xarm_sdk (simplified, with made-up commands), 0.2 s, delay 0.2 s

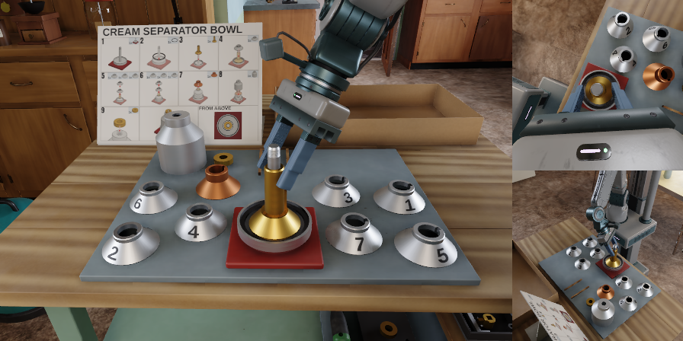R 380 308 135, -24 44 -87, 89 46 -1, 52. Base. Camera -69 308 393, 87 5 -50, 5 -100 -3
arm.set_servo_cartesian([380.2, 308.0, 135.3, -179.6, -30.1, 117.3])
arm.set_gripper_position(401)
base.move(0.0, 0.0, 0.0)

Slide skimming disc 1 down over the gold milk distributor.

arm.set_servo_cartesian([406.9, 253.1, 134.7, -179.5, -30.1, 117.3])
base.move(-0.2, 0.0, 0.0)
